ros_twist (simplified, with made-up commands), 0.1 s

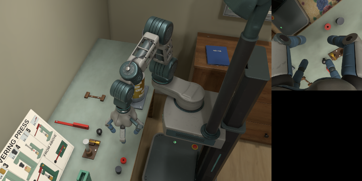R 318 291 968, 0 0 -100, 98 20 0, 80, tips 0 -50 157, 50 0 157, 0 49 157, -49 0 157. Base. Camera 109 864 1878, 18 -66 -73, -96 -27 0

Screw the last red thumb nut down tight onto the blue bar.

twist: {linear: {x: -0.020, y: 0.164, z: -0.140}, angular: {x: 0.02, y: 0.03, z: 1.23}}
gripper: {position: 0.081}
thumb: {thumb_x: 0.000, thumb_y: 0.000, thumb_z: 0.000}
index: {index_x: 0.000, index_y: 0.000, index_z: 0.000}
middle: {middle_x: 0.000, middle_y: 0.000, middle_z: 0.000}
ring: {ring_x: 0.000, ring_y: 0.000, ring_z: 0.000}
cmd_vel: {linear: {x: 0.000, y: 0.000}, angular: {z: 0.00}}
